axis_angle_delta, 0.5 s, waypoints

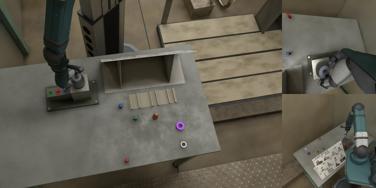R 176 -443 206, -1 60 -80, 1 -80 -60, 37, tips 15 11 124, 15 82 125, 7 43 74. Base. Camera 647 -678 1296, -18 32 -93, 75 65 8

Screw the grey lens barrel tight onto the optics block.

position: 0.1 -0.1 -0.2; rotation: -0.41 0.88 -0.23 0.1; gripper: 1.4; thumb: 0.1 2.2 -0.3; index: 0.1 -2.2 -0.3; middle: 0.0 0.0 -0.3
base: 0.0 0.0 0.0
